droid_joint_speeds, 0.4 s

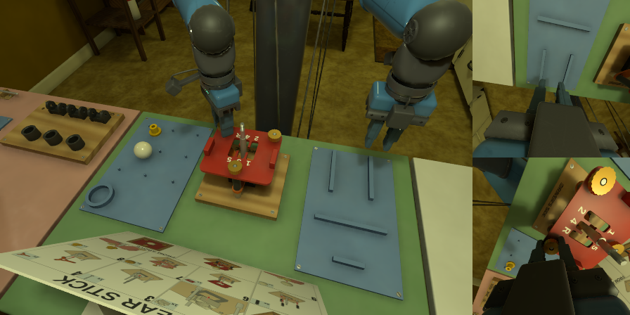R joints -33 -10 104 0 -94 -100, 325 -54 128, 0 0 -100, 73 69 0, 29. L joints 15 -18 115 0 -96 -15, 312 276 147, 0 0 -100, -1 -100 0, 24. Torso joints 830. Base. Camera 738 123 558, -59 -22 -77, -28 96 -6

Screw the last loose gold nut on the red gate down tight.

[-0.01, 0.01, -0.01, -0.01, -0.01, 2.11, 0.79, 0.00, 0.00, 0.00, 0.00, 0.00, 0.00, 0.75, 0.000, 0.000, 0.000, 0.000]
